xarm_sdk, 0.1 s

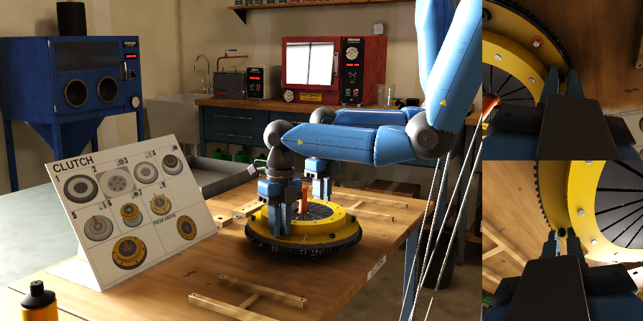R 338 -185 902, 0 0 -100, 76 65 0, 17. L 464 44 904, 0 0 -100, 85 53 0, 18. Base. Camera 516 1194 1343, 3 -97 -23, -100 -3 -1
right.set_servo_cartesian([337.8, -185.5, 902.4, 179.8, -0.1, 130.4])
right.set_gripper_position(154)
left.set_servo_cartesian([464.4, 43.7, 904.5, 179.9, -0.1, 122.0])
left.set_gripper_position(158)
base.move(0.0, 0.0, 0.0)

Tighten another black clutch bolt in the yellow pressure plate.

right.set_servo_cartesian([339.7, -183.6, 902.8, 179.9, -0.1, 147.2])
right.set_gripper_position(0)
left.set_servo_cartesian([462.3, 42.1, 904.8, 179.9, -0.1, 138.5])
left.set_gripper_position(0)
